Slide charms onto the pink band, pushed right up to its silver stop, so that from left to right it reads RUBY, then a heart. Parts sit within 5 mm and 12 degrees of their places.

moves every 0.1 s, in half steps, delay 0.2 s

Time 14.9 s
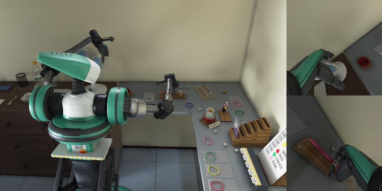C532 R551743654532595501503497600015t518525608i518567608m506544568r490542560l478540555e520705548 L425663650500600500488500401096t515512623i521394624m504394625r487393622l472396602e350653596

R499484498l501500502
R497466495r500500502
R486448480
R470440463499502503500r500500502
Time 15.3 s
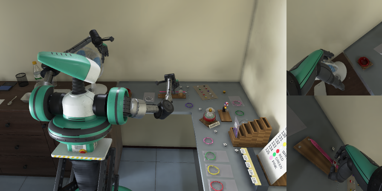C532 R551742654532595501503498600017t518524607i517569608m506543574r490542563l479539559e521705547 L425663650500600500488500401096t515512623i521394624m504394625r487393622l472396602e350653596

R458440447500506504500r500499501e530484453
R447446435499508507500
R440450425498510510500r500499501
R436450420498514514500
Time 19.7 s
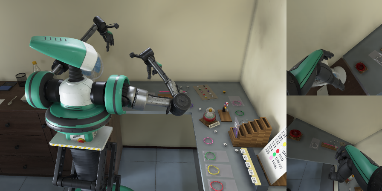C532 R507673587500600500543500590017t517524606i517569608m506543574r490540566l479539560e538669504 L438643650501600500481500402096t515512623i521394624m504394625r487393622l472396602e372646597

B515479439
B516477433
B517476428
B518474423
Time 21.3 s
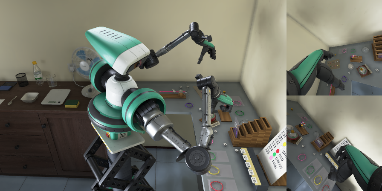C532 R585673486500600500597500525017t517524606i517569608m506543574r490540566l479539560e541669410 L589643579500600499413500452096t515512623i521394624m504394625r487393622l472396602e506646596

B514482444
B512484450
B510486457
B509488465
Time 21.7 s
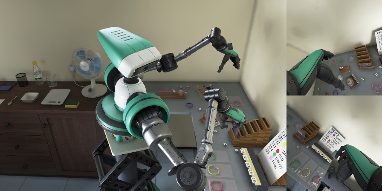C532 R589673458500600501600500506017t517524606i517569608m506543574r490540566l479539560e531669392 L610643549500600500405500469096t515512623i521394624m504394625r487393622l472396602e531646581

B507491473
B505494481
B502497489
hold
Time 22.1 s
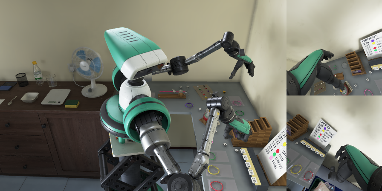C532 R588673441500600501600500495017t517524606i517569608m506543574r490540566l479539560e524669382 L619643529500600500402500479096t515512623i521394624m504394625r487393622l472396602e545646570

hold
hold
hold
hold
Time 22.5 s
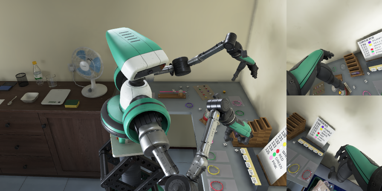C532 R587673439500600500600500493017t517524606i517569608m506543574r490540566l479539560e522669380 L620643526500600500402500481096t515512623i521394624m504394625r487393622l472396602e547646568

hold
hold
hold
hold
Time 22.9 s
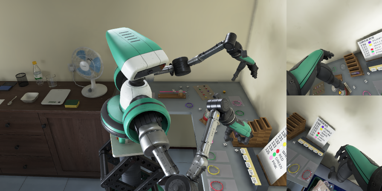C532 R587673439500600500600500493017t517524606i517569608m506543574r490540566l479539560e522669380 L620643526500600499402500481096t515512623i521394624m504394625r487393622l472396602e547646568

Li498500500m500512501r500507501l500501501
Li496500500m500543488r500533498l502518507
Li495500500m501559464r502561474l505549500
Lm502544455r502555453l507563474
Li498500500m502520465r504531452l505544454
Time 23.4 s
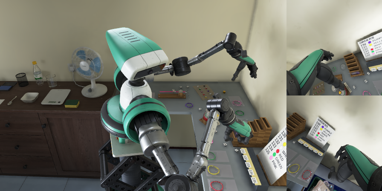C532 R587673439500600500600500493017t517524606i517569608m506543574r490540566l479539560e522669380 L620643526500600499402500481095t515512623i519394624m504411625r487405623l472400605e547646568

Lr502506471l503515461
Lm500502493r500501491l501501482
Lm500501495r500500494l501500493
L496506497t500495501i500505501m500500497l501500496
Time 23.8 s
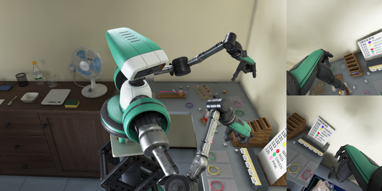C532 R587673439500600500600500493017t517524606i517569608m506543574r490540566l479539560e522669380 L620643526500600499402500481072t515512623i516395624m506456579r490460572l478462567e547646568

L492520493t500490501i500510501r500500497e499506512
L487540487503500501500t500488501i500511501e495508525
L478564478t500489500i500513496e493510535
L471584470505500502500t500489494i500513488e490508538
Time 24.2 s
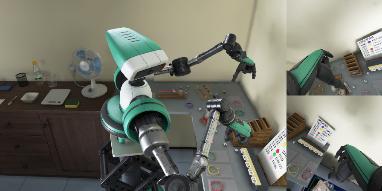C532 R587673439500600500600500493017t517524606i517569608m506543574r490540566l479539560e522669380 L620645526500600500402500481064t515507624i516400625m506457575r490460566l479461560e546647569

L466598463508500503500t500488487i501514483e490500534
L462606461511502504500t501489484i501510487e495506521
L461608459513502503500t501491487i501510493e497508508
L464608460515502504500t501489493i501509498e504518489
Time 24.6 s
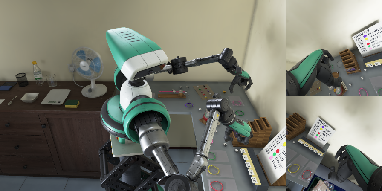C532 R587673439500600500600500493017t517524606i517569608m506543574r490540566l479539560e522669380 L614661520499600504402500481039t515491619i516419614m506456575r490460566l479461560e545648577

L463606458518502504500t499497499i500502499m500500499e507526474
L463610458518502504500t500490497i501510497m500500497r500500498l500500498e511538463
L468610458517502503500t500498500i500502501m500500499r499500500l500500499e509540460
L475612463517500503500t501498499i500501501m500500501r500500501e505542457
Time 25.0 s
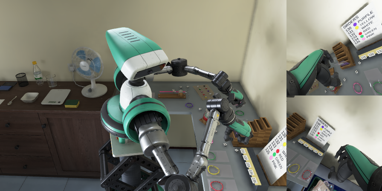C532 R587673439500600500600500493017t517524606i517569608m506543574r490540566l479539560e522669380 L606685511497599515402500482022t517480607i517429607m506456574r490460566l479461560e545652575

L484612468514500502500t501500501r500500501l500500501e503542456
L499614476512502501500t501494498i501506497m500500499r500500499l500500499e501546457
L522612487507502501500t500499500i500499500m500500501r500499500l500500501
L541602497504500500500m500500501r500499500
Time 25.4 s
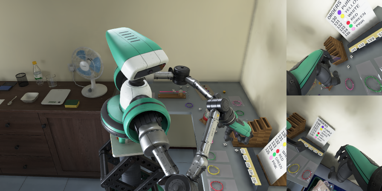C532 R587673439500600500600500493017t517524606i517569608m506543574r490540566l479539560e522669380 L601708504495596527402500483018t517477606i517431608m506456574r490460566l479461559e547661566

L552588505503500501500i499496502m500500501r500500501e488552463
L550574511502500499500e486552467
L541562511
L530548507
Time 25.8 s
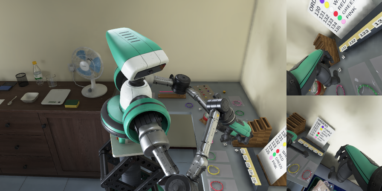C532 R587673439500600500600500493017t517524606i517569608m506543574r490540566l479539560e522669380 L608730502494595532401499483017t517475606i517431608m506457575r490459566l478461560e545671557

L518532504
L511518504
hold
hold
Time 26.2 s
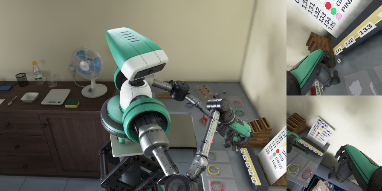C532 R587673439500600500600500493017t517524606i517569608m506543574r490540566l479539560e522669380 L615741504494594532401500483017t517475606i517431608m506457574r490460567l478461560e543677552

hold
hold
hold
L507502501
L513504500500502500500
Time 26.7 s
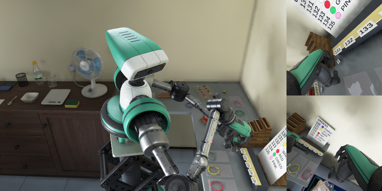C532 R587673439500600500600500493017t517524606i517569608m506543574r490540566l479539560e522669380 L615742504495595532401500483017t517475606i517431608m506457574r490460567l478461560e543678552

L520508499
L524510499
L521514501
L514516502
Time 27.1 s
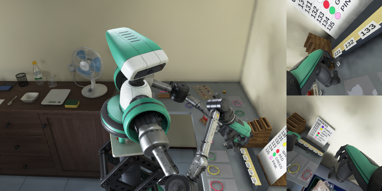C532 R587673439500600500600500493017t517524606i517569608m506543574r490540566l479539560e522669380 L619744504495595532401500484017t517475606i517431608m506457574r490460567l478461560e543678550

L507520501
L504522500
L502520499
L500516500
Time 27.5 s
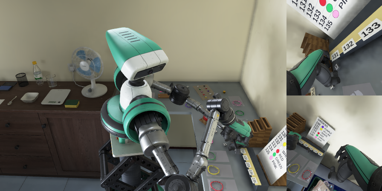C532 R587673439500600500600500493017t517524606i517569608m506543574r490540566l479539560e522669380 L621748504494595532401500484017t517475606i517431608m506457574r490460567l478461560e542679545

L500510500
L500506500
hold
hold
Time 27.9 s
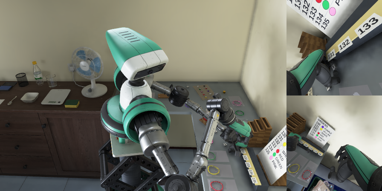C532 R587673439500600500600500493017t517524606i517569608m506543574r490540566l479539560e522669380 L622751504495595532401500484017t517475606i517431608m506457574r490460567l478461560e541680543

hold
L497502499t501495500i501505500
hold
Li501505500
Lt500498500i501505500
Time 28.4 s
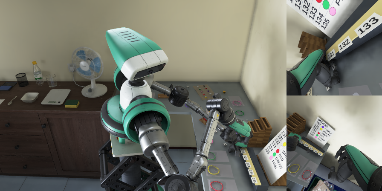C532 R587673439500600500600500493017t517524606i517569608m506543574r490540566l479539560e522669380 L622751504495595532401501484014t517473606i517433608m506457574r490460567l478461560e541680543

Li501505500
Lt500499500i501505500
Lt500497500i500505500
Lt500496500i500505500
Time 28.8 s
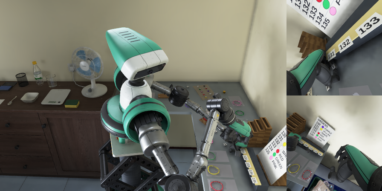C532 R587673439500600500600500493017t517524606i517569608m506543574r490540566l479539560e522669380 L622751505495595532401500483008t518470606i518438608m506457574r490460567l478461560e541680543

Lt500500499i500502499r500500499l501500499
Lt500498498i501504497m500500497r500500497l501500498
L497500499l501500497
L497492499t501496498i501504498m500500497r500500497
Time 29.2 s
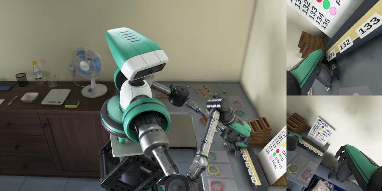C532 R587673439500600500600500493017t517524606i517569608m506543574r490540566l479539560e522669380 L622751504495595532401500483007t517470607i518440608m506457574r490460566l479461560e541680543

L494480496m500500497r500500497l501500497
L487466496t500497499m500500497r500500497
L476458496t499499499i500503499m500500497r500500497l500500498
L462456495m500500497r500499498l500499499e510484542
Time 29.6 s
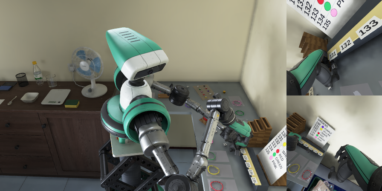C532 R587673439500600500600500493017t517524606i517569608m506543574r490540566l479539560e522669380 L621748504495595532401500484005t518468606i518440608m506457570r490460562l479461556e542680544

L446460496t500499499e509486545
L437462500501498502500t501498499l500499499
L429468511501494502500i501504499m500499499r500499499l500499499
L426472526501492502500t500497498r500499498
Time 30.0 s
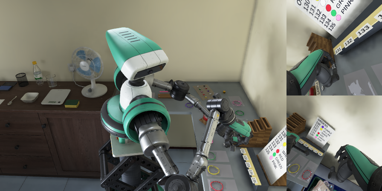C532 R587673439500600500600500493017t517524606i517569608m506543574r490540566l479539560e522669380 L612739503496595532401501484005t517468606i518440608m506457567r490459560l479460554e543677553

L420478542501492502500m500499499l500499499
L419482556499490503500m500500499e488502573
L417488566499486503500l500500499e482502576
L414490574501484502500e476504577
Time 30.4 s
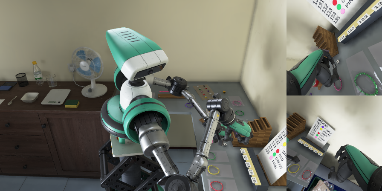C532 R587673439500600501600500493017t517524606i517569608m506543574r490540566l479539560e522669380 L596734509494595532402501479005t518468606i518440608m506455566r490458558l478459553e542677566

L412492582502482504500e468508579
L412494589502478504500e461508578
L415496594501474502500e456500578
L417496598501470502500e463472577
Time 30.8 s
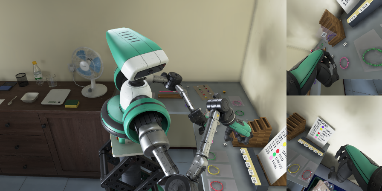C532 R587673439500600501600500493017t517524606i517569608m506543574r490540566l479539560e522669380 L578731525490595530405501468005t518468606i518440608m506456565r490458558l478459552e537678583

L421498602502466504500e469444576
L427498604502464504500e469426572
L429500607501462502500e454438570
L429500609501460502500e433464572
